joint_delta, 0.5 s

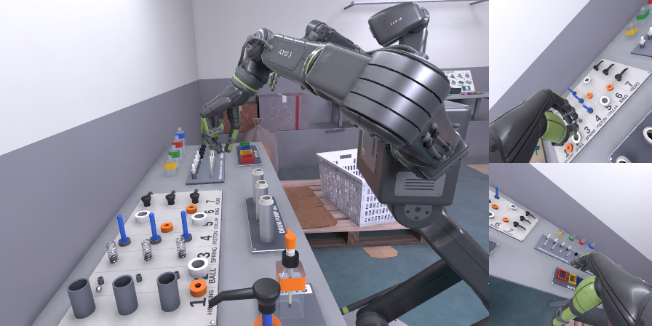R joints 21 118 23 113 117 -84 31, 328 -344 334, 0 0 -100, 100 0 0, 96, tips 15 -12 123, 21 106 124, 4 106 125, -13 107 122, -28 104 102. L joints 130 53 -101 111 90 -82 56, 464 209 246, -1 1 -100, -100 3 1, 4, tips 15 -36 124, 24 -57 126, 7 -54 125, -10 -41 61, -21 -40 56. Torso joints 341. Base. Camera 313 822 413, 16 -94 -31, -99 -15 -4

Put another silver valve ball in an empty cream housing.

R499501501498501500499500 L482425514644486557631496t500496499i499502499m500502499r500500500l501501501 T499 B500500500
